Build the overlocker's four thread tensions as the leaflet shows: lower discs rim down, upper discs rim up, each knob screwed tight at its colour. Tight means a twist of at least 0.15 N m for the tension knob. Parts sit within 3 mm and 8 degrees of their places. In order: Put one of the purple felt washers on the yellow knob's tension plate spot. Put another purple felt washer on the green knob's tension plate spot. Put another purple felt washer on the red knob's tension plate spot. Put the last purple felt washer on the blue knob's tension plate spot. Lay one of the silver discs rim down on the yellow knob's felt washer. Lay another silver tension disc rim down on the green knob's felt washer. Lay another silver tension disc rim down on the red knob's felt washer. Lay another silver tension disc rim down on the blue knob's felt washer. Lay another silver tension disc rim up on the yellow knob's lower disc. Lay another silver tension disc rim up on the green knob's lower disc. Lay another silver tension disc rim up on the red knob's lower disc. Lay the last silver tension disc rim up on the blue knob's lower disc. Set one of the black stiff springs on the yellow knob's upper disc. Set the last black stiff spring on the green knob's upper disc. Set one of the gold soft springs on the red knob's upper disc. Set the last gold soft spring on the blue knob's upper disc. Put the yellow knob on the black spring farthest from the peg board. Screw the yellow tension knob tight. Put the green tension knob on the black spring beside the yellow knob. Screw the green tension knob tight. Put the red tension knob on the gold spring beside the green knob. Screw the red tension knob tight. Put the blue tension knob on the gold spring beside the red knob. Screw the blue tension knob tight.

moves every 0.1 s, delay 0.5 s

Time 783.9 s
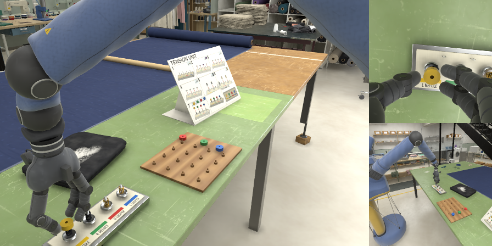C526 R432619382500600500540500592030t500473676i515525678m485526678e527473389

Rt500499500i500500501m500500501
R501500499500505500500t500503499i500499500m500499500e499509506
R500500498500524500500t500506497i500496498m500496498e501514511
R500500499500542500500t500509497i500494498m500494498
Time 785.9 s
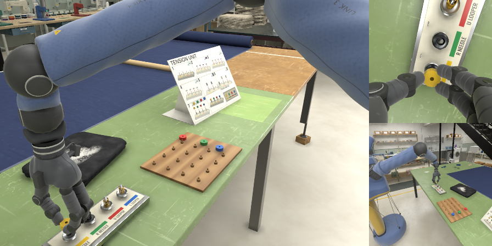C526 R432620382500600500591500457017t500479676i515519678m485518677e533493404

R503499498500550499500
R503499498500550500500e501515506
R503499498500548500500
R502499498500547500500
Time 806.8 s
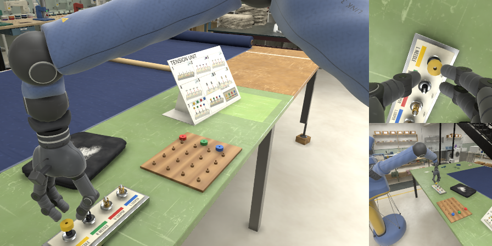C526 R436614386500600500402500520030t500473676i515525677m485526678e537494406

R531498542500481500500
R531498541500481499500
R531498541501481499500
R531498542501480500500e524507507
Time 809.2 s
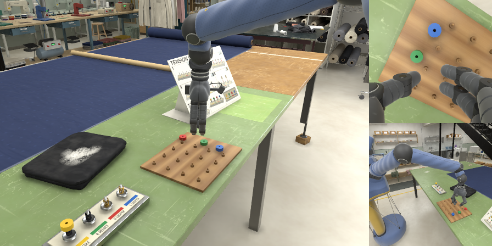C526 R512616496499600499494499400030t500473676i515525677m485526678e587493418

R501499498501499500500
hold
R500498498
hold
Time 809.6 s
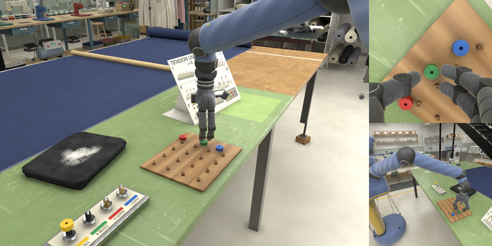C526 R516626502500600499517499401030t500473676i515525677m485526678e583497419

hold
R500498498
hold
hold
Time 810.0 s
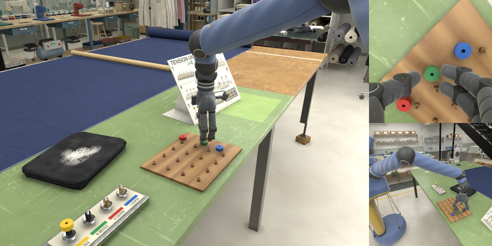C526 R516627502500600500519500402030t500473676i515525677m485526678e583498419

hold
R501504498
R501510498
R501512498
R501509499
R501504498
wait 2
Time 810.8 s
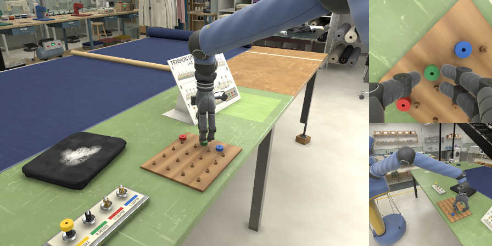C526 R516628502500600500519500402030t500473676i515525677m485526678e583498419

Rt500503500i500497500m500497500
Rt500504500m500496500
Ri500496500m500496500
Rt500504500i500496500m500496500
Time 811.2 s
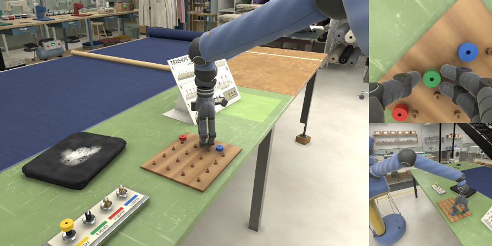C526 R516633502500600500519500402030t500473676i515525677m485526678e583500420

Rt500504500m500496500
Rt500504500i500496500m500496500
Rt500499500m500496500
Rt500501500i500500501m500499500
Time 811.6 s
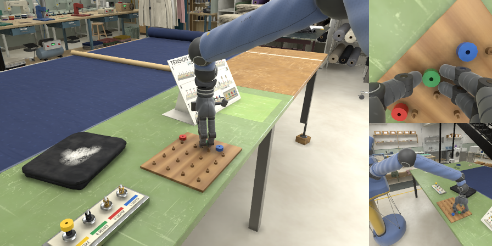C526 R516632502500600500519500402025t500476676i515523677m485523678e583500420

Rt500505498i500498499m500498499
Rt500509497i500496498m500496498
Rt500509497i500495498m500495498
Ri500494498m500494498
hold
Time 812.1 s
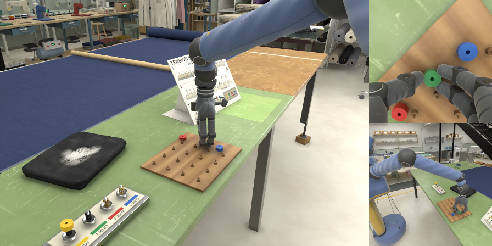C526 R516632502500600500519500402019t500478677i515520678m485520678e583500420

Rm500494498
hold
hold
hold
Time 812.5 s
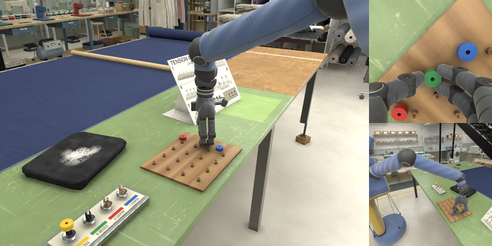C526 R516632502500600500519500402017t500480676i515520678m485519678e583500420

hold
R501497499
hold
hold
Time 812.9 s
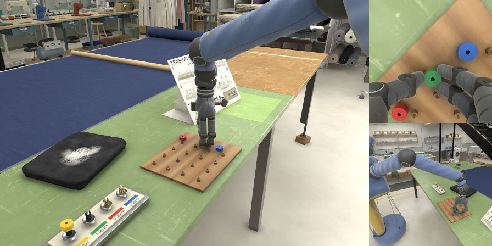C526 R516632502500600500519500402016t500480676i515520678m485518677e583500420

R501498499
hold
hold
R501493498
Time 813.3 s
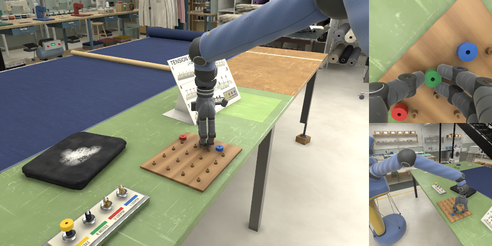C526 R516632502500600500519500402016t500480676i515520678m485518677e583500420

R501487498500499500500
R499478497500492500500
R497470494500484500500t500506498m500498500
R490464484500479500500t500504498i500495498m500499500
R483464474500477500500t500505498i500494498
R476476465500475500500t500506498i500493498m500498499
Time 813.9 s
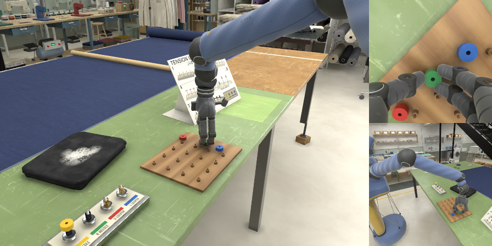C526 R516632502500600500519500402015t500481676i515520678m485517677e583500420

R472488459499474500500t500507498m500497499e487486492
R470496457499474499500
R469498457499473500500
R470498457499472500500
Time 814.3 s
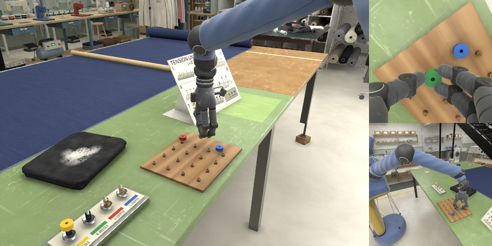C526 R514621499500600501538501407015t500481676i515520678m485517677e583491417

R470498455500471501500
R470497456500470501500
R470497457499470501500
R469498457499470500500
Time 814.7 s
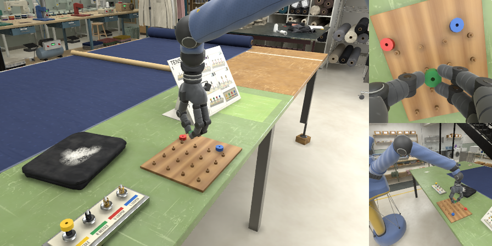C526 R503615483500600500569500428016t500481676i515520678m485517677e579482411

R469499456499470500500e479497494
R470498457499470500500e486503499
R471498457499470501500e489508503
R470498457500469501500e488509504
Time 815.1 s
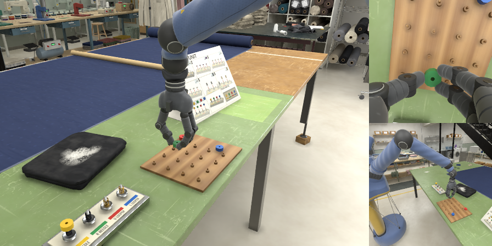C526 R490615465500600501593500464016t500480676i515519678m485518678e572474406

R470498456500470501500e485510503
R469498456499470500500e482511503
R469498456499471500500e481513503
R469498457500472500500e480513502
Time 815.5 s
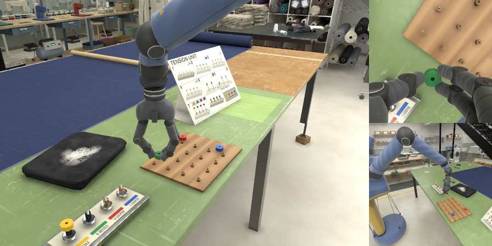C526 R477615447501600500600499508016t500480676i515519678m485518678e564470402

R471499458500473500500e479514502
R470499457499473500500e478515503
R471500458499474501500e475513500
R474501462499475501500e475510497
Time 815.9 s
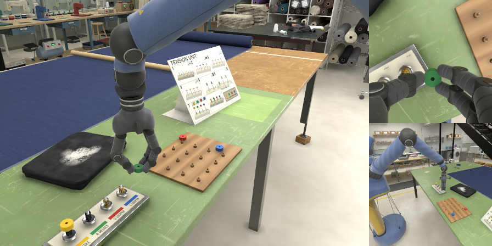C526 R464615428500600500586500551016t500480676i515519678m485518678e558472402

R479501468500477500500e479512499
R484502477500479500500e483511499
R490504485499481500500
R496502492499488501500
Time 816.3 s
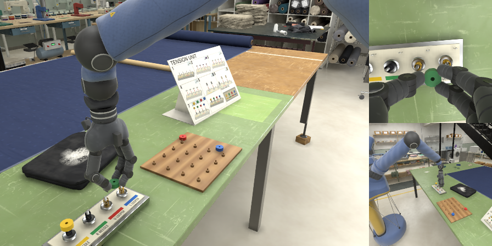C526 R451615410500600501558499581016t500480676i515519678m485518678e549476402

hold
hold
hold
hold
